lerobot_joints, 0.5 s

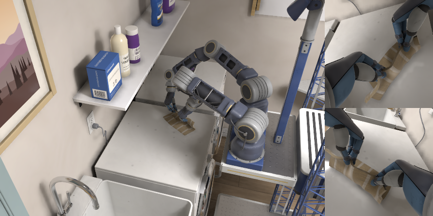R joints 50 80 40 75 -17 57 -68, 647 -280 72, -50 7 -87, 48 86 -20, 0, tips 12 35 106, 14 46 106, 1 44 107, -11 38 102. L joints -17 71 41 105 74 -52 -3, 575 -227 72, -4 -43 -90, -71 -62 33, 0, tips 11 -36 105, 19 -43 106, 2 -39 106, -11 -38 102. Torso joints 733. Camera 259 1223 1377, 23 -73 -64, -96 -29 -1
{"right_j1.pos": 50.0, "right_j2.pos": 80.2, "right_j3.pos": 40.1, "right_j4.pos": 75.2, "right_j5.pos": -16.7, "right_j6.pos": 57.1, "right_j7.pos": -68.3, "right_grip.pos": 0, "right_thumb_x.pos": 12.5, "right_thumb_y.pos": 34.5, "right_thumb_z.pos": 105.7, "right_index_x.pos": 13.6, "right_index_y.pos": 45.9, "right_index_z.pos": 106.2, "right_middle_x.pos": 1.4, "right_middle_y.pos": 44.1, "right_middle_z.pos": 107.1, "right_ring_x.pos": -10.6, "right_ring_y.pos": 37.9, "right_ring_z.pos": 101.7, "left_j1.pos": -17.4, "left_j2.pos": 70.9, "left_j3.pos": 41.3, "left_j4.pos": 105.0, "left_j5.pos": 74.2, "left_j6.pos": -52.4, "left_j7.pos": -3.1, "left_grip.pos": 0, "left_thumb_x.pos": 11.4, "left_thumb_y.pos": -35.6, "left_thumb_z.pos": 104.5, "left_index_x.pos": 19.0, "left_index_y.pos": -42.6, "left_index_z.pos": 105.7, "left_middle_x.pos": 1.8, "left_middle_y.pos": -39.3, "left_middle_z.pos": 106.1, "left_ring_x.pos": -10.7, "left_ring_y.pos": -38.2, "left_ring_z.pos": 102.3, "t1.pos": 733.5}

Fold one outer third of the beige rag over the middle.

{"right_j1.pos": 36.4, "right_j2.pos": 81.1, "right_j3.pos": 33.4, "right_j4.pos": 66.7, "right_j5.pos": -21.0, "right_j6.pos": 64.1, "right_j7.pos": -60.9, "right_grip.pos": 0, "right_thumb_x.pos": 15.4, "right_thumb_y.pos": 62.4, "right_thumb_z.pos": 95.2, "right_index_x.pos": 16.2, "right_index_y.pos": 30.4, "right_index_z.pos": 100.1, "right_middle_x.pos": 3.8, "right_middle_y.pos": 34.0, "right_middle_z.pos": 101.6, "right_ring_x.pos": -10.6, "right_ring_y.pos": 38.6, "right_ring_z.pos": 102.1, "left_j1.pos": -9.1, "left_j2.pos": 72.6, "left_j3.pos": 41.2, "left_j4.pos": 106.2, "left_j5.pos": 69.1, "left_j6.pos": -41.2, "left_j7.pos": -6.2, "left_grip.pos": 0, "left_thumb_x.pos": 15.1, "left_thumb_y.pos": -56.8, "left_thumb_z.pos": 94.7, "left_index_x.pos": 15.7, "left_index_y.pos": -28.6, "left_index_z.pos": 99.6, "left_middle_x.pos": 3.7, "left_middle_y.pos": -33.0, "left_middle_z.pos": 101.5, "left_ring_x.pos": -10.6, "left_ring_y.pos": -38.3, "left_ring_z.pos": 102.3, "t1.pos": 733.5}
